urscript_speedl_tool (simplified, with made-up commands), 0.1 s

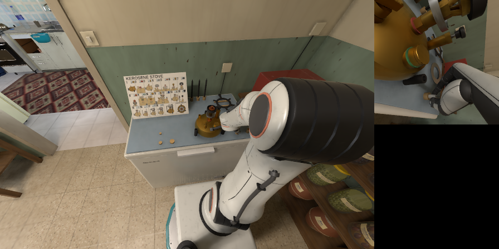R 339 650 507, 53 85 -4, 17 -5 98, 0, tips 21 49 176, 23 77 178, 9 61 101, -14 57 90, -30 56 81. Base. Head -8 50. Camera 708, 0 77 64, 100 0 0

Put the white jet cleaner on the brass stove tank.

speedl(in_tool([0.000, 0.000, 0.000, 0.00, 0.00, 0.00]), a=5)
rq_move(255)
set_thumb([0.000, 0.000, 0.000])
set_index([0.000, 0.000, 0.000])
set_middle([0.000, -0.003, -0.011])
set_ring([0.000, -0.002, -0.013])
set_little([0.002, 0.001, -0.009])
set_base([0.000, 0.000, 0.00])
set_head([0.00, 0.00])
